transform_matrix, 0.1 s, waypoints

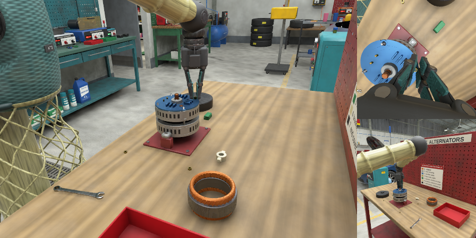R 775 -166 152, 1 0 -100, 100 7 1, 9. Camera 802 -954 424, -10 90 -42, 100 9 -4
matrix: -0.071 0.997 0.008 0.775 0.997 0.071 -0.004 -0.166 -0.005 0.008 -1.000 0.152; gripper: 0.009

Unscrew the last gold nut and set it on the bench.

matrix: -0.183 0.983 0.003 0.774 0.983 0.183 0.002 -0.164 0.001 0.004 -1.000 0.152; gripper: 0.006
